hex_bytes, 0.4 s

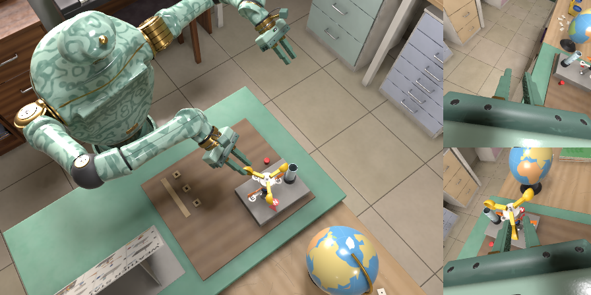R 30 957 422, 70 62 -36, -46 -1 -89, 22. L 193 949 816, 61 59 -53, -65 -1 -76, 22. Camera 1201, -3 89 45, 100 4 0

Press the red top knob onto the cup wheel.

7E8B184AB84784D7D9CD1767C2CA1A71077A8BFC73
